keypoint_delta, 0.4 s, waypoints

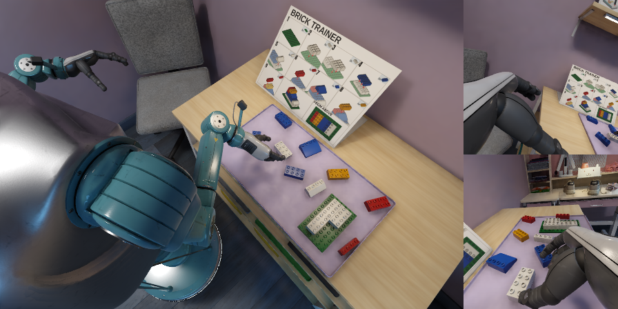R 107 678 380, 63 68 37, 51 0 -86, 44, tips 15 6 124, 15 87 125, 6 43 74. L -410 528 585, 85 41 -33, -39 8 -92, 96, tips 15 12 123, 21 -106 124, 4 -106 125. Base. Camera 748, -5 88 47, 100 5 0

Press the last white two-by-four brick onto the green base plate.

R533531513495500507502500501t500499500i500500500m500500500 L500500500 B500500499
